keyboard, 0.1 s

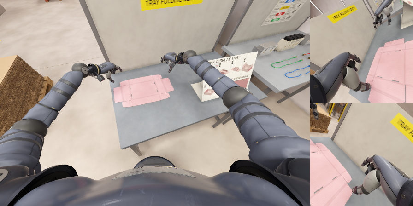R 77 499 640, -20 95 26, -57 -33 75, 51, tips 15 1 124, 15 91 125, 6 44 74, -10 40 66, -22 39 59. L -253 499 541, 19 94 27, -53 33 -78, 50, tips 15 -3 124, 15 -92 126, 6 -44 74, -10 -40 66, -21 -39 60. Base. Camera 702, 0 84 54, 100 0 0

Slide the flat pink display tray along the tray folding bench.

R> f7 x1 L> f7 x1
